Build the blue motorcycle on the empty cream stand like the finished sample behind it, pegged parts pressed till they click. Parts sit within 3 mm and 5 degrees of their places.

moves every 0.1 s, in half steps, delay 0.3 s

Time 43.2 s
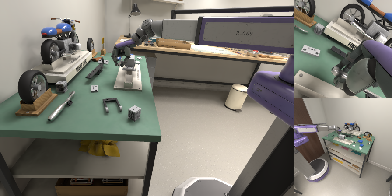C528 R473559445486598483401486501013t515532622i524559622m506560623r492528565l483531557e526512441

hold
hold
hold
R504498498502500502500
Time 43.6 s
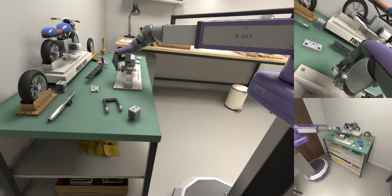C528 R474565445486598484401486502013t515532622i524559622m506560623r492528565l483531557e527516440

R506500498502500506500
R506504500
R502508500498500502500
R500508500494500500500
R500508500494500500500
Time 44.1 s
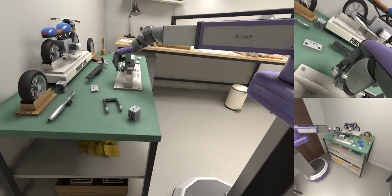C528 R474565445485598485401485501013t515532622i524559622m506560623r492528565l483531557e528517440

R500506504
R500502508
hold
Ri497488496
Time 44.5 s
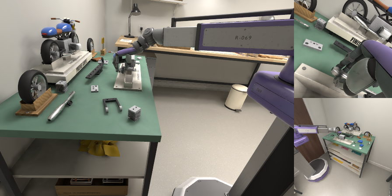C528 R474566445484597482401484502013t515532622i524559622m506560623r492528565l483531557e528519441

R502500504
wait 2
R502500502
R502500498t500514495i499491498m500494497
Rt500505498i500497499m500498499r500500499
Rt501500500i500501500m500501500r500499500
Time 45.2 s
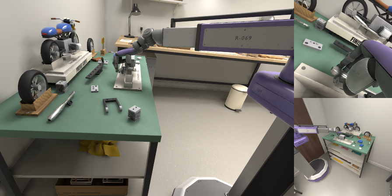C528 R474567446484597482401484502013t516532622i523560622m506560623r492528565l483531557e528519442

R502500500t501499500r499500500
Ri500501500m500501500r500500499
Rt500499500i500501500r500501500
Rt500497500i500503500m500503500
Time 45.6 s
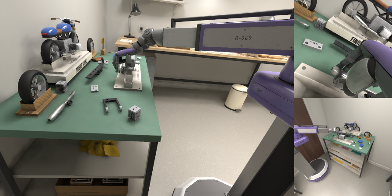C528 R474567446484597482401484502016t516531622i524561623m506562623r492528565l483531557e528519441

Rt500495500i500507500m500506500r500500503l500500503
Rt499496500r500500503l500500505
Rt499498500i500504500r499502509l500501510
Rt499500500l500500506
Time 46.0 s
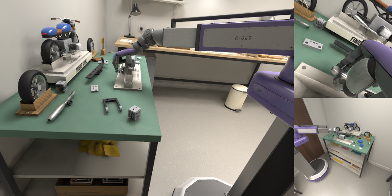C528 R474567446484597482401484502020t516529622i523563623m506564623r492529565l483531557e528519441

hold
R502494500r500501503l500501502
R504480502r500501503l500501502
R506464508500500498500l500501502
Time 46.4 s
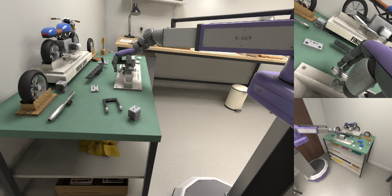C528 R474567446484597482401484502027t515526622i523568623m506568623r491530574l482531565e528519441

R501458514502506492500l500501505
R489462522503512484500r500500501
R477472533507518472500
R470478545510524462500
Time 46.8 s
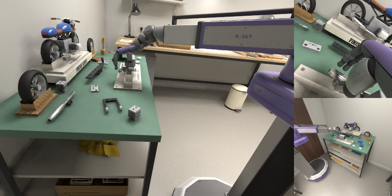C528 R475562447485597482401485502027t515526622i523568623m506568623r491531577l482532567e529516442

R466486551514528455500
R468496553516528451500
R474506551518524451500
R484516547518520455500
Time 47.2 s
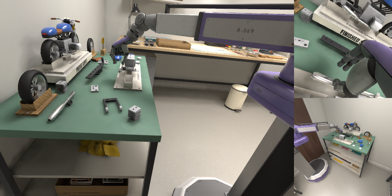C528 R471557455504599488402506516027t515526622i523568623m506568623r491531579l482532570e518506444

R496524542518518461500
R503530536519514465500
R513532525515510471500
R517530515511508478500
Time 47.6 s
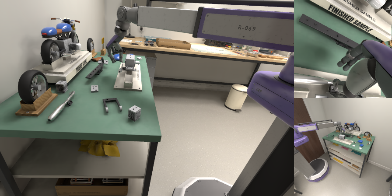C528 R467559465535594497412534535027t515526622i523568623m506568623r491531579l482532570e498501446

R516528507507504486500
R514524501506502492500
R508524500
R504524500
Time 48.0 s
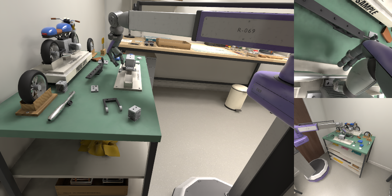C528 R470565471551586502423545545027t515526622i523568623m506568623r491531579l482532570e488507447

R502522500
R504524500t501502500
R506530500
R508534502t504505500
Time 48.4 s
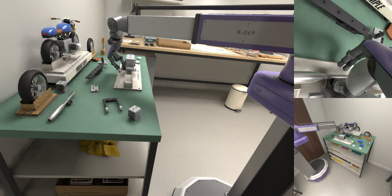C528 R470570471553584503424546546029t514525622i523568623m506568623r491531579l482532570e487511446

R510532504
R512530504t507508501
Rt508510501
Rt510512501
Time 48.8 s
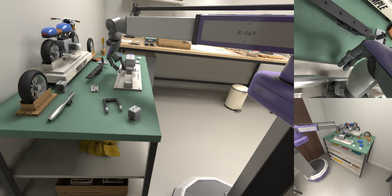C528 R469571470555584503425548546033t510521621i523568623m506568623r491531579l482532570e485513446

Rt511513501
R514520503t511510500i500503500m500503500
R514506503t512510500
R514488501t512510499i500503500m500503500
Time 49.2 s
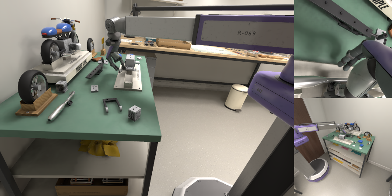C528 R469571470556583502426548546033t510521622i523568623m506568623r491531579l482532570e484513446

R510472500
R502462496
R496464494500500504500t497497500
R487472486500498506500t493496500i500497500m500497500
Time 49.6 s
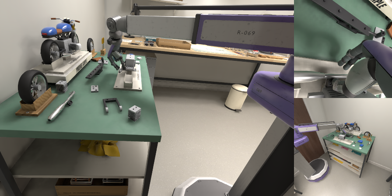C528 R471569471555584502425548546029t520528622i523571623m506571623r491531579l482532570e486511447

R481478479500498506500t493496500
R472480461500498508500i500498500m500498500
R461480436501496514500t498499500
R456482412501492518500
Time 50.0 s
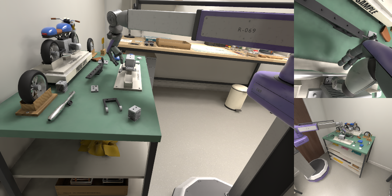C528 R469563469552585503423545545028t518528622i523570623m506570623r491531579l482532570e487506445

R458486394501490522500
R461492385501488524500
R465498381501486528500
R469502381501484530500
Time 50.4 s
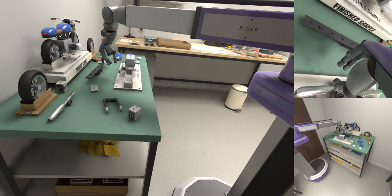C528 R461559455543590506417537542028t515527622i523569623m506569623r491531579l482532570e486502434

R473506379501482532500
R475508379501482532500
R477510377501480534500
R477510379501480532500
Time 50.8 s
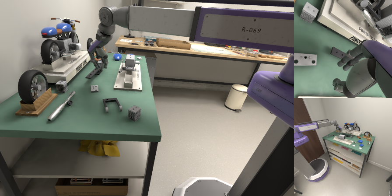C528 R453559430524597510408519533028t515527622i523569623m506569623r491531579l482532570e490503413

R479512381501482528500
R477512381499484524500
R477512381499484522500
R477510387501486518500
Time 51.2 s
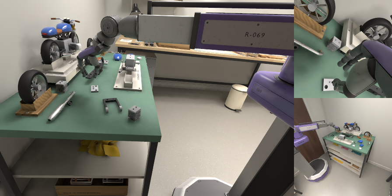C528 R447562405500599514402497520028t515526622i523569623m506569623r491531579l482532570e498509392

R478506397501490514500
R481504417498492510500
R488502442498494506500
R493500468
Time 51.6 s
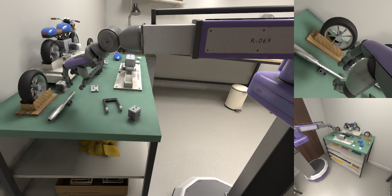C528 R442564381485598514402484510028t515526622i523569623m506569623r491531579l482532570e502515374

R498500488500498502500
R500498498
hold
hold
